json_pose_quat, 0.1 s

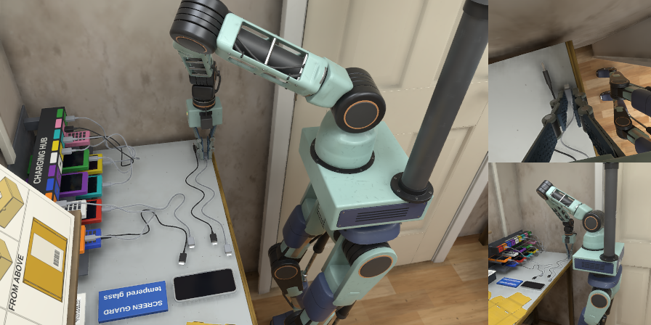R 324 -298 20, 0 0 -100, -100 -4 0, 11. Base. Camera 416 746 929, -15 -73 -67, -98 17 3
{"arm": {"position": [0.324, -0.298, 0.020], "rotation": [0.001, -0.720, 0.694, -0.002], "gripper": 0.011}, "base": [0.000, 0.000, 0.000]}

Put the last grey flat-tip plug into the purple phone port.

{"arm": {"position": [0.324, -0.297, 0.031], "gripper": 0.000}}
